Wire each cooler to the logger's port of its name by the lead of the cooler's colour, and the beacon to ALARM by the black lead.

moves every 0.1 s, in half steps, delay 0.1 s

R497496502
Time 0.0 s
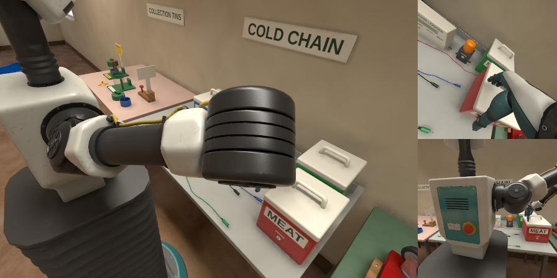C537 R558632369500600500580500559096t515488623i521606624m504606625r487607622l472604602e512535296

Rm500498500
Ri498500500m500481499r500489501l500498501
R498498501i496500500m500456485r500458494l502476507
Ri495500500m502445462r502436467l506446496
Rm502458456r503449447l507439468
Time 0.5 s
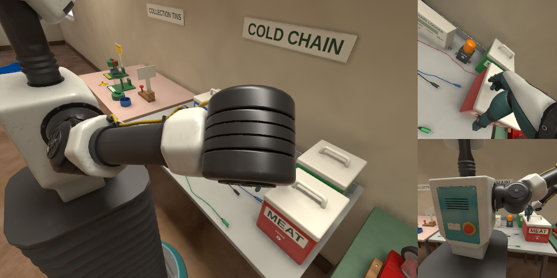C537 R558632370500600500580500559086t515488623i518605624m504573618r487578620l473590608e512535296

Ri498500500m502482468r502476456l504462454
Rl502488463
Rm500499494l500500483
Rm500500496r500501495l501500494
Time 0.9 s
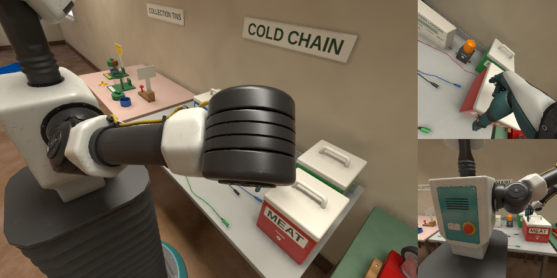C537 R558632369500600500580500559072t515488623i516605624m506544578r490539571l478539563e512535296

R502496499500502500500r500500498
R518492494502510496500m500500498r500500498
R546488481505524493500r500500498
R577482465509538488500r500500498
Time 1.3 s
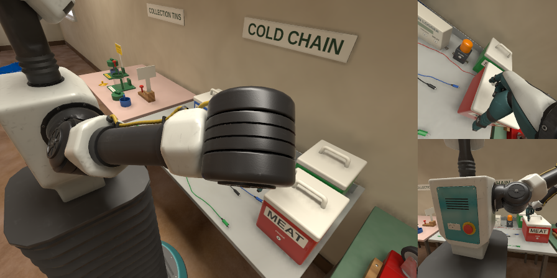C537 R561632368501600501583498555072t515488623i516605624m506544574r490540568l479539560e512535296

R602472448515550483500
R618462433520560480500
R624454418523566474500
R619448409523566471500
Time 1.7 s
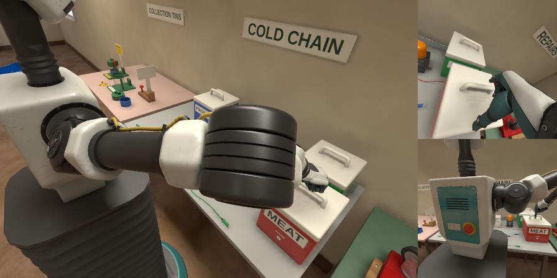C537 R584626356516598509597483519072t515488623i516605624m506544574r490540566l479539559e512538293

R607444406525562470500
R591444408525554470500
R571450419521544471500
R546462439514532479500
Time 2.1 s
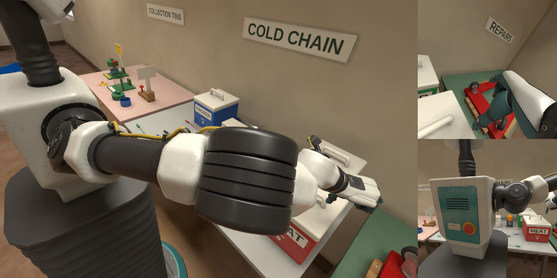C537 R607615336541590515589464473072t515488623i516606624m506544574r490540566l479539559e511542289

R524476463507520487500
R507488487503508495500
hold
R497496502
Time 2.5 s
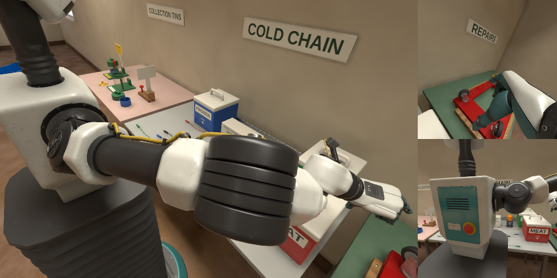C537 R613611329550586514582459460072t515488623i516606624m506544574r490540566l479539559e511543288

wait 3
R496494501
R494492502
hold
hold
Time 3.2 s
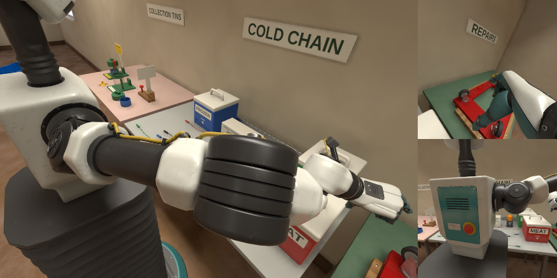C537 R612611329550586514582459460072t515488623i516606624m506544574r490540566l479539559e511543288

hold
B500501501
B500506504
B500513509
B499522514
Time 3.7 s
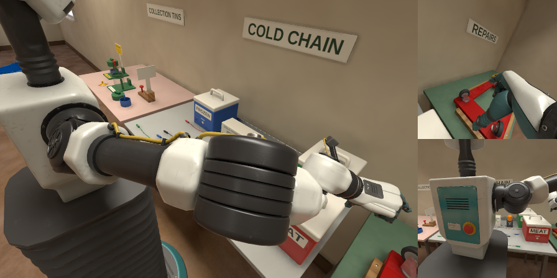C537 R612611331550586514582459461072t515488623i516606624m506544574r490540566l479539559e511543289

R492490509499500498500 B499531520
B499539526
B498546530
B498552534
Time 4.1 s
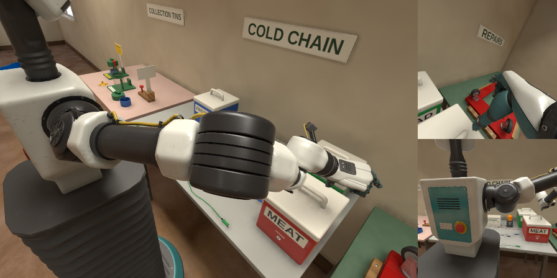C537 R606610352549586517584459466072t515488623i516606624m506544574r490540566l479539559e507543304

B497558538
B497563542
B497566543
B497568545
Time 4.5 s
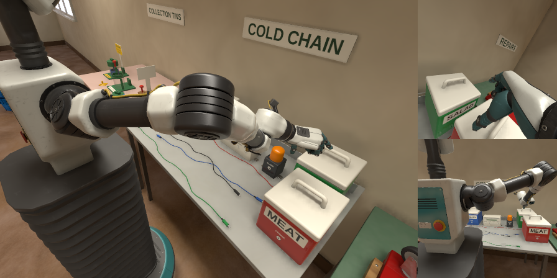C537 R590611392547586522588459475072t515488623i516606624m506544574r490540566l479539559e497543333

B496571547
B495572548
R496496498 B496571547
B496569546
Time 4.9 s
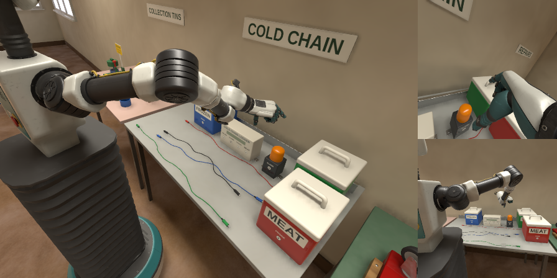C537 R565611439543586528590459488072t515488623i516606624m506544574r490540566l479539559e481543368

B496568544
B497564542
B497559539
B497552535
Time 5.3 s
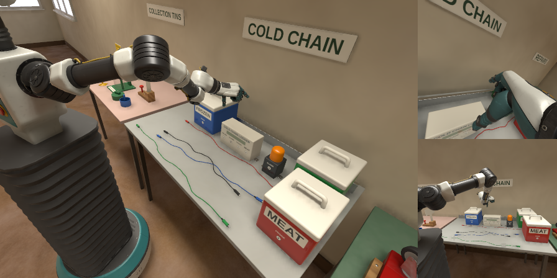C537 R534610480539586534591458500072t515488623i516606624m506544574r490540566l479539559e461543398

B498546531
B499540526
B499532521
B499524516
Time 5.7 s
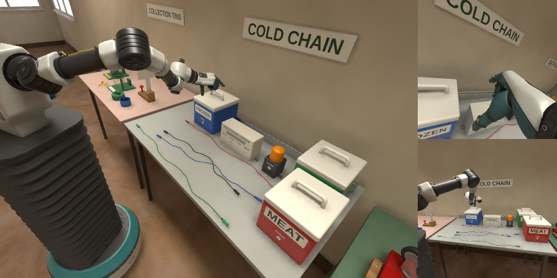C537 R509610507536586537591458508072t515488623i516606624m506544574r490540566l479539559e444543419

B500516511
B500508505
hold
hold
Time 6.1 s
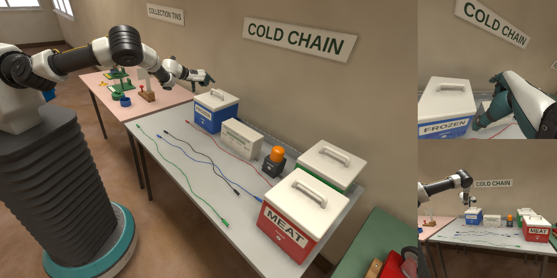C537 R499610516535586539590458512072t515488623i516606624m506544574r490540566l479539559e437543426

hold
hold
hold
R493496501
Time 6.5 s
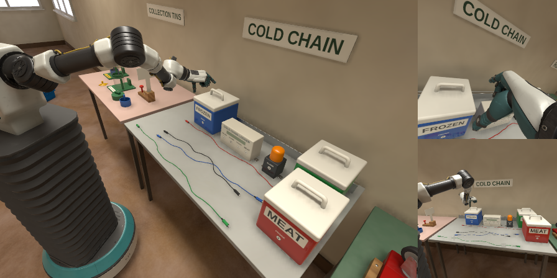C537 R500611516534586539590459511072t515488623i516606624m506544574r490540566l479539559e437543426

R499508498e502516499
R500526497e502534499
R499544498e503548500
R499552498e502552503
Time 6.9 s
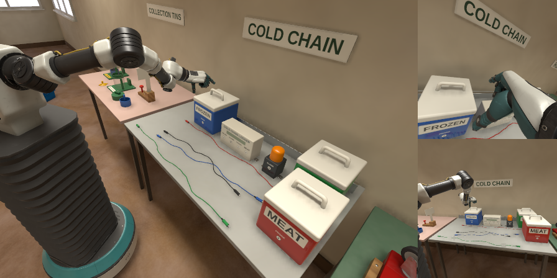C537 R499613516535586539590458512072t515488623i516606624m506544574r490540566l479539559e437546426

R497544500e503548500
R496534501e503544498
R496530501e502544496
R497532500e503546495
